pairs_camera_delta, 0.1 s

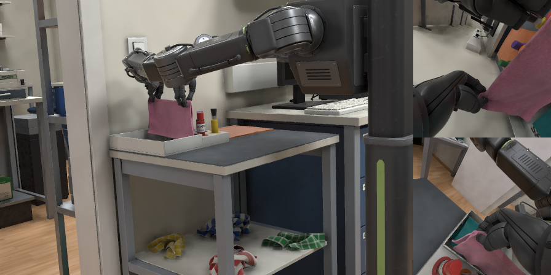R -62 -107 1690, 4 99 16, -69 14 -71, 0, tips 14 38 102, 20 49 104, 6 49 104, -8 36 47, -18 35 43. L -181 -128 1809, -17 79 58, -56 41 -72, 0, tips 13 -39 102, 20 -49 105, 5 -47 104, -9 -36 47, -18 -35 43. Base. Camera 1095, -5 -99 -15

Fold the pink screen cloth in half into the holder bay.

R: position x=+2 y=+0 z=+1 thumb thumb_x=+6 thumb_y=+33 thumb_z=-24 index index_x=-3 index_y=-19 index_z=-10 middle middle_x=-2 middle_y=-20 middle_z=-11 ring ring_x=+0 ring_y=-1 ring_z=+0 little little_x=+1 little_y=-1 little_z=+0 | L: position x=+0 y=+0 z=+0 rotation rx=+0.0 ry=+0.0 rz=+0.0 thumb thumb_x=+6 thumb_y=-33 thumb_z=-24 index index_x=-4 index_y=+21 index_z=-11 middle middle_x=-1 middle_y=+19 middle_z=-11 ring ring_x=+0 ring_y=+1 ring_z=+0 little little_x=+0 little_y=+1 little_z=+1 | base forward=+0 left=+0 turn_left=+0.0
